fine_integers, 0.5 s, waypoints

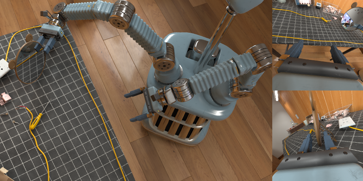R 327 -719 81, 100 3 0, 2 -97 -25, 40. L 448 -249 113, 47 -76 -46, -82 -56 8, 94. Camera 880 -162 1236, -41 -8 -91, -35 93 8
32657,-71904,8052,-20841,2371,-20669,4031,44815,-24907,11292,20565,-10167,11928,9381

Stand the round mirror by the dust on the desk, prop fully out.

28343,-71371,8677,-20842,2373,-20667,4631,44826,-24921,11275,20570,-10174,11918,9381
